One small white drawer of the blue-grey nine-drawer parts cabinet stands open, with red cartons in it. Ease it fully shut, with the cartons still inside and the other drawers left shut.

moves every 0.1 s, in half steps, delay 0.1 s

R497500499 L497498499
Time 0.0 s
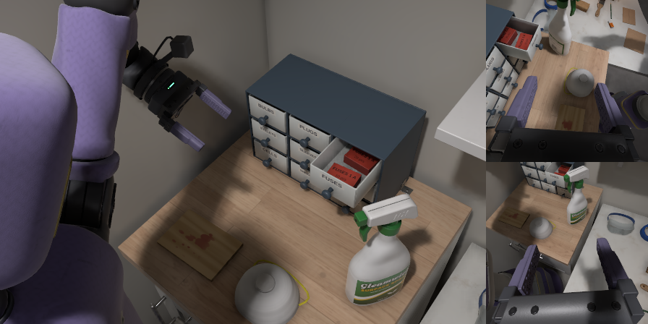C549 R509611275523547585597492478068e472625201 L476627378573553456449499414068e455558367

L509502501501494502500e516502496
R497498497 L525508503500486506476e536504487
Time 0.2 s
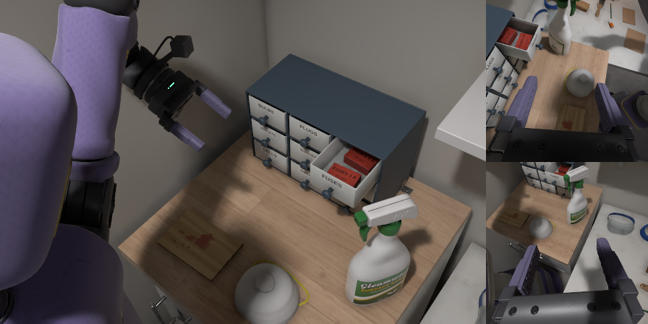C549 R509611276523547585597493478068e472625201 L477627378573553457449499414068e455558367

L544518501501476508500e546506479
L561526501502470510500
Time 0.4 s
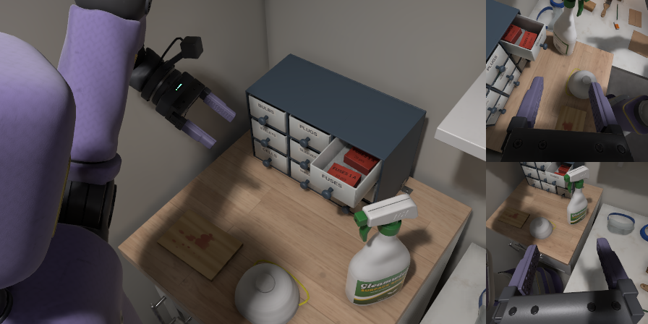C549 R508611275523547585597492478068e472625201 L481628379574555462455498411046e458558365

L568532498501466513500
L564538493502466514500
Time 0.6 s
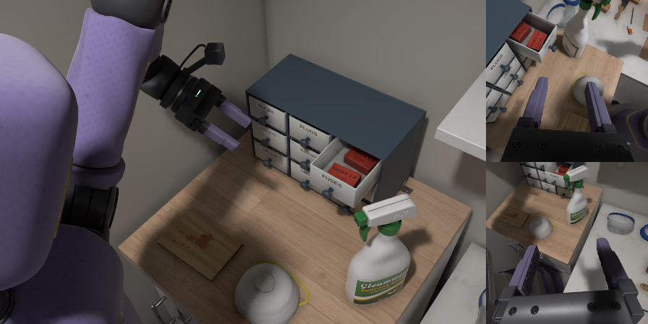C549 R509611275523547585597493478068e472625201 L488632379576558471466497406044e463559363

L559544485502466514500
L554548480501464513500
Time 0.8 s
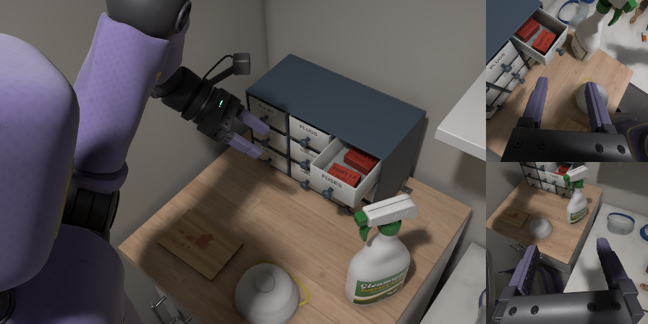C549 R509611275523547585597493478068e472625201 L497638377575564484482495402044e470560357

L548550476501464513500e556522458
L542554472501466513500e573536440
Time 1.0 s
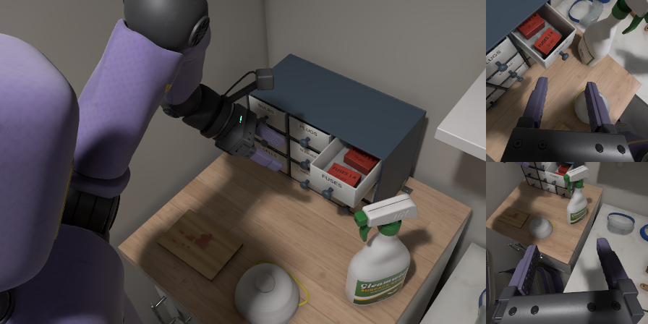C549 R508611275523547585597493478068e472625201 L502642375574567491493495400044e473561355

L536560468503466514500e578550422
L529562466503466514500e571558410
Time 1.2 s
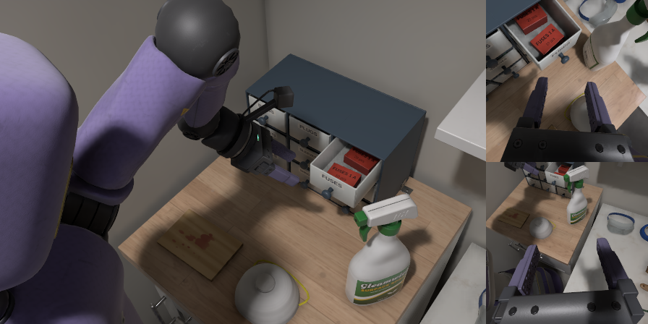C549 R509611275523547585597492478068e472625201 L507649372571571501506496400044e480565349

L520560470501464513500e557562407
L512558476501464513500e540560412
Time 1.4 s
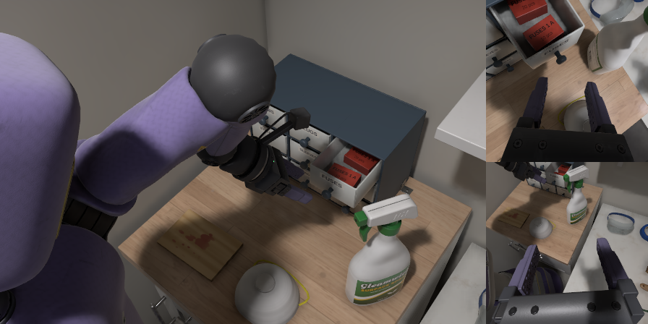C549 R509611275523547585597493478068e471625201 L511658368565575514523498403044e491574335

L502546484500472511500e524548432
L497530493501480508500e512534450
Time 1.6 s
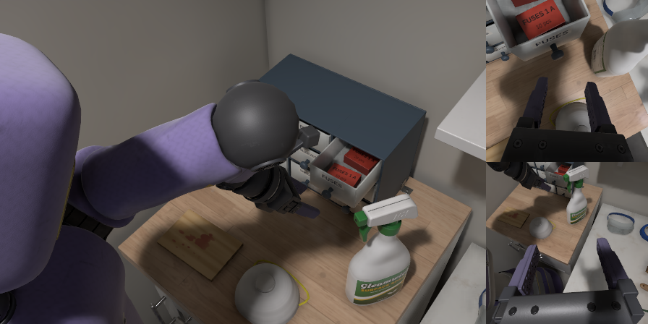C549 R509611275523547585597493478068e471625201 L511662366560577520532499405044e493578330

L496516500500488504500e506520472
hold
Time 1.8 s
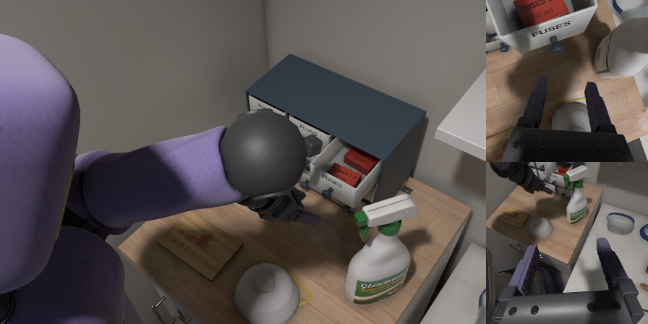C549 R508611275523547585597493478068e471625201 L511665365557579524538500408044e494582324

L499500503500500500500
hold
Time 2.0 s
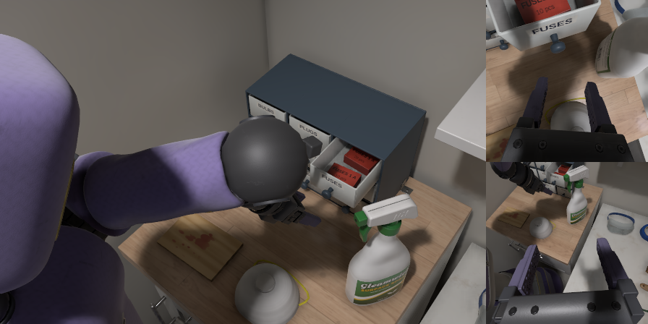C549 R508611275523547585597493478068e471625201 L511665365556579524539500408044e494583323

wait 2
L496498502
L494498502
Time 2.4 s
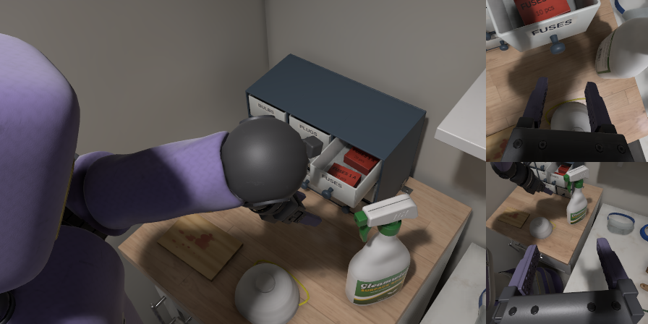C549 R509611275523547585597493478068e471625201 L511665365556579524539500408044e494583323

L494498502
hold
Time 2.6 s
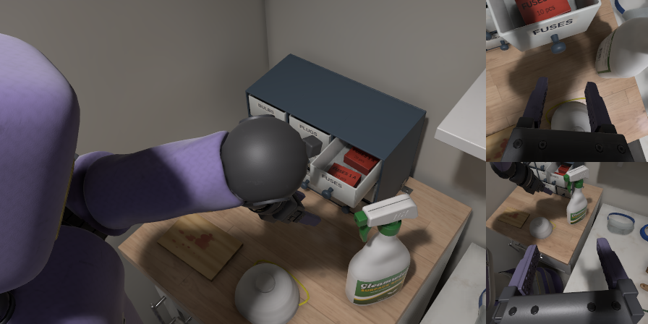C549 R509611275523547585597493478068e471625201 L511665365556579524539500408044e494583323

hold
L504500509
L511500517
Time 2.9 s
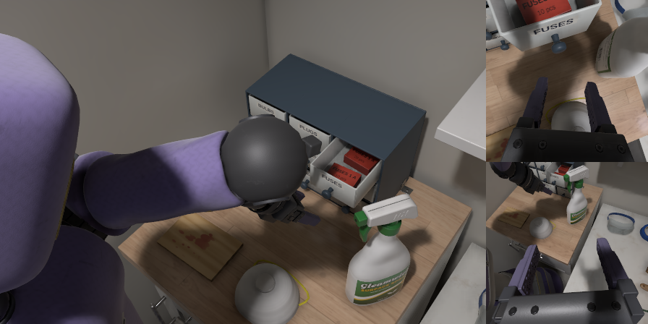C549 R509611275523547585597493478068e471625201 L511665365556579524539500408044e494582323

L519498525e503506507
L524498533e505512507
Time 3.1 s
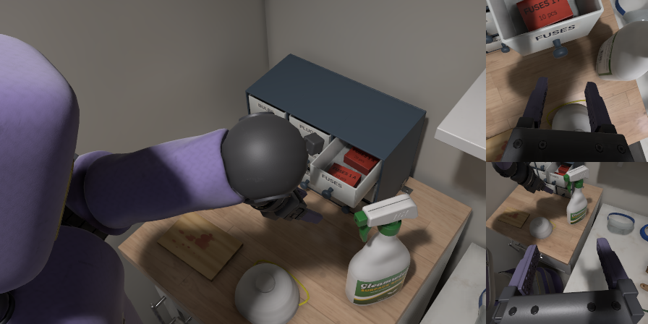C549 R509611275523547585597493478068e471625201 L512665367556579524539500408044e495583325

L525498535
L525498535e504512516
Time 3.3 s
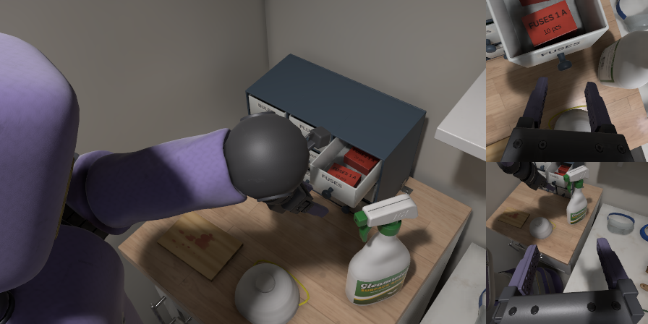C549 R509611275523547585597493478068e471625201 L516665370556579524539500408044e495584325

L527498534e506518508
L528498536e506522510
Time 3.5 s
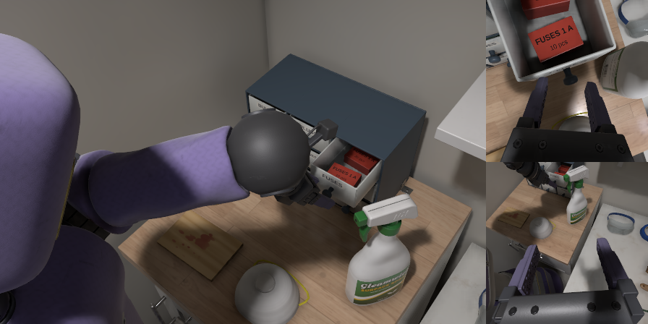C549 R508611275523547585597493478068e471625201 L519665374556579524539500408043e495585327

L528498536e506518508
L530498535
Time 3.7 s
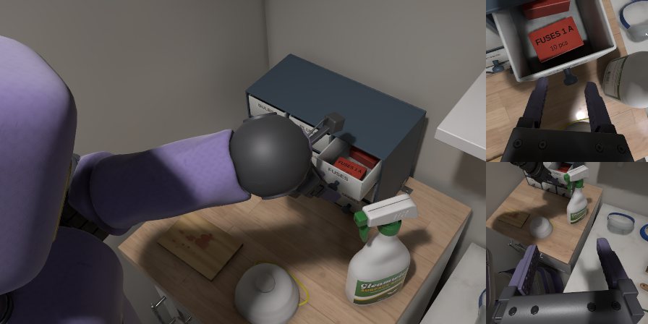C549 R508611275523547585597493478068e471625201 L523665379556579524539500408044e496588329

L527498534e504520516
L524498531e505522507
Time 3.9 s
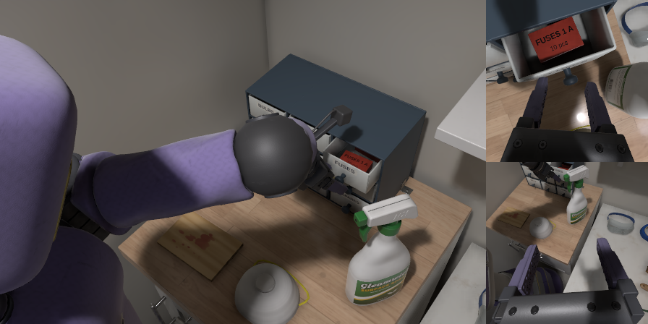C549 R508611275523547585597493478068e472625201 L526665382556579524539500408044e497590331

L519498525e504520509
L515498520e502514506
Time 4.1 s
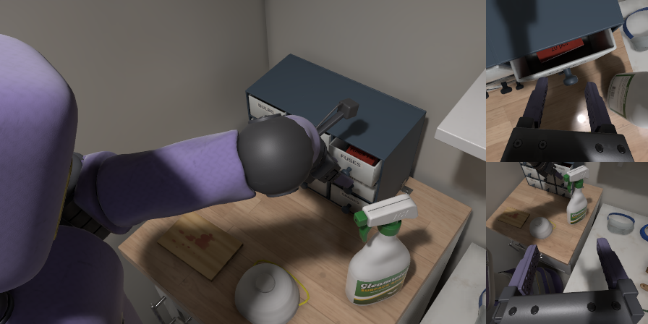C549 R509611275523547585597493478068e471625201 L528665385556579524539500408044e497591332

L510498513e503516501
L505498507e502512495
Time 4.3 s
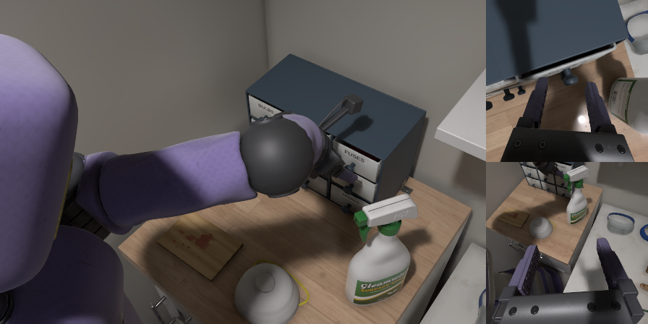C549 R509611275523547585597493478068e471625201 L530665387556579524539500408044e497592333

L502498504
L502498504
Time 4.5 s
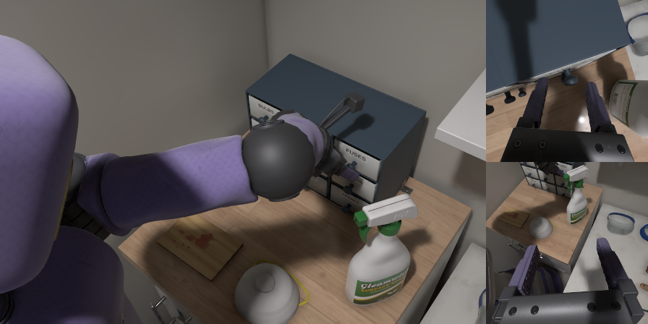C549 R508611275523547585597493478068e472625201 L530665387556579524540500408044e498594332

hold
hold
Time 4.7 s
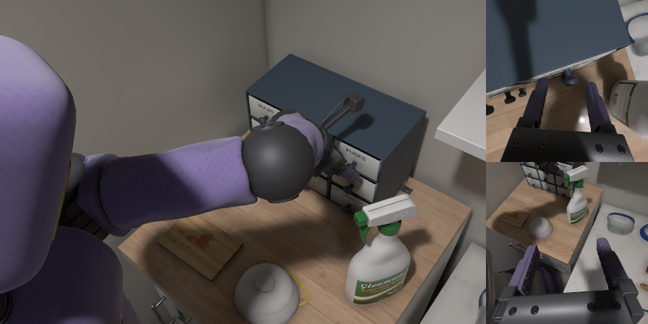C549 R508611275523547585597493478068e472625201 L530665387556579524540500408044e498594332

L490498491502500499524
L478496477
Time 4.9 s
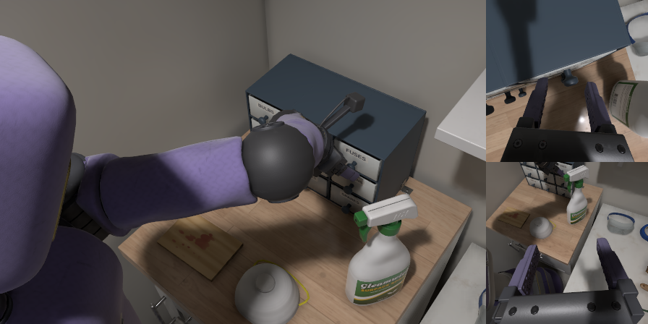C549 R509611275523547585597493478068e472625201 L530665387556579525540500408044e498593331

L462494459
L451490449
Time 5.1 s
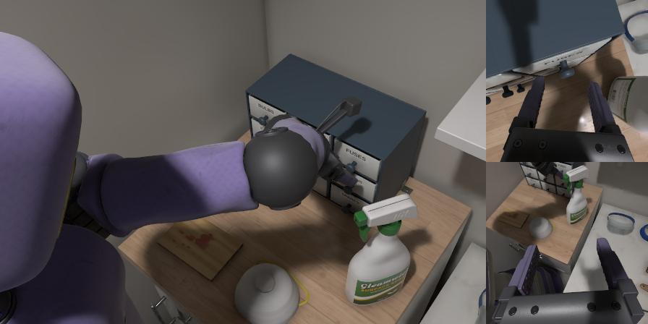C549 R509611275523547585597493478068e472625201 L528665384556579525540500408058e498593329

L449482445
L453480448e489480457
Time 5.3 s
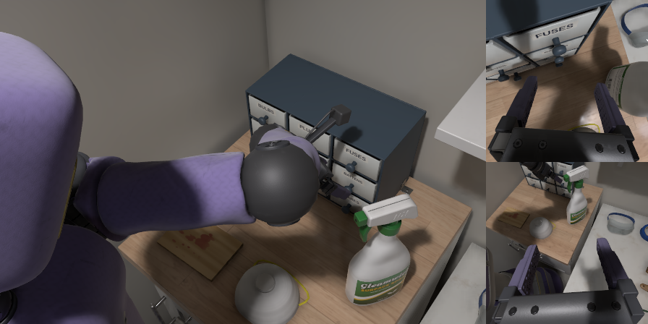C549 R509611275523547585597493478068e471625201 L522663378556579525540501408067e497592324

L463484463
L476490479
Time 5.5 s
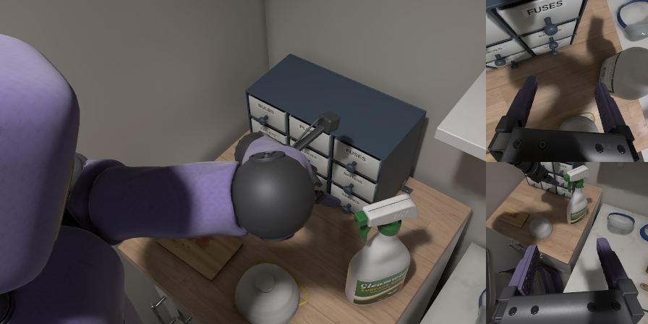C549 R508611275523547585597493478068e471625201 L518661373556579525540501408067e496590318

L490496491
hold
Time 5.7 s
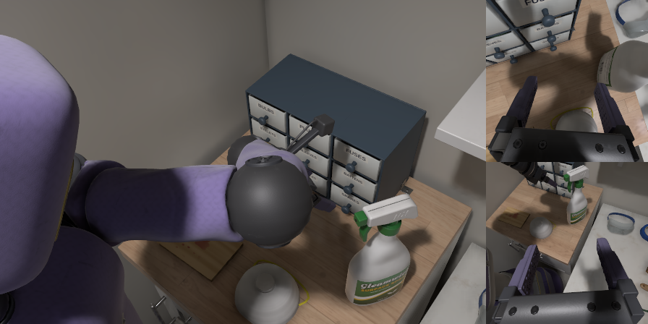C549 R509611275523547585597493478068e471625201 L516660371556579525540501408067e495589316

L496500502
hold
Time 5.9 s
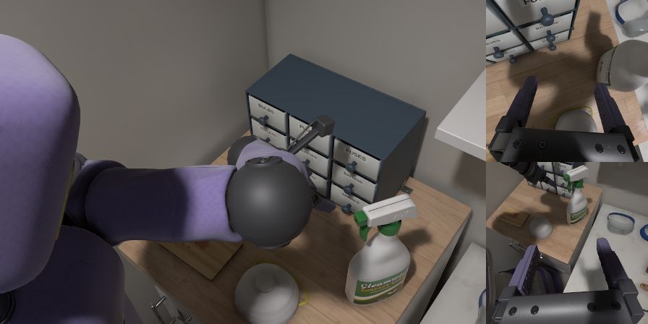C549 R509611275523547585597493478068e471625201 L516660371556579525540501408067e495589316

hold
hold
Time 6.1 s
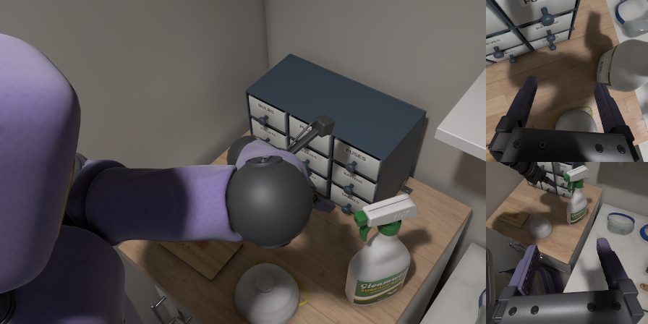C549 R509611275523547585597493478068e471625201 L516660371556579525540501408067e495589316

hold
hold
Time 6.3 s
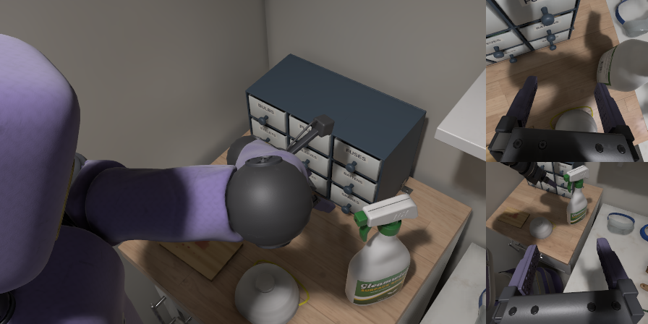C549 R509611275523547585597493478068e471625201 L516660371556579525540501408067e495589316

hold
hold
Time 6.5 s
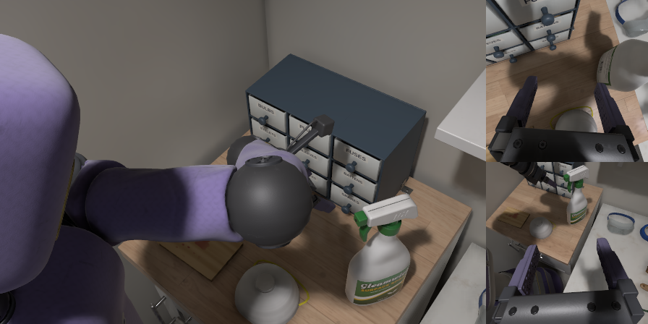C549 R509611275523547585597493478068e471625201 L516660371556579525540501408067e495589316

done
